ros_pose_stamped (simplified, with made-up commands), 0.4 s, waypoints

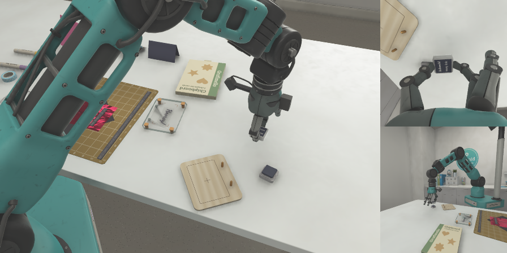R 551 111 76, 0 0 -100, 79 61 0, 28, tips 0 -23 121, 19 74 118, 0 20 122, -19 74 118. Camera 200 -331 623, 27 66 -70, 92 -40 -3
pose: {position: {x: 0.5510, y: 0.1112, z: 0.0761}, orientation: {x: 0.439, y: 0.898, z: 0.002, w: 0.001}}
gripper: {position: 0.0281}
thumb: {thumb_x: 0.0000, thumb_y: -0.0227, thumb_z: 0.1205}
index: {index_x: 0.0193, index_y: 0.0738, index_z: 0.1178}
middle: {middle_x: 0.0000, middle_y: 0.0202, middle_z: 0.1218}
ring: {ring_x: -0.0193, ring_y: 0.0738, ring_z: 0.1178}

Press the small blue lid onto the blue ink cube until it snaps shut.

pose: {position: {x: 0.5453, y: 0.0349, z: 0.0722}, orientation: {x: 0.478, y: 0.878, z: 0.002, w: 0.001}}
gripper: {position: 0.0135}
thumb: {thumb_x: 0.0000, thumb_y: 0.0065, thumb_z: 0.1077}
index: {index_x: 0.0193, index_y: 0.0694, index_z: 0.1200}
middle: {middle_x: 0.0000, middle_y: -0.0200, middle_z: 0.0977}
ring: {ring_x: -0.0193, ring_y: 0.0694, ring_z: 0.1200}
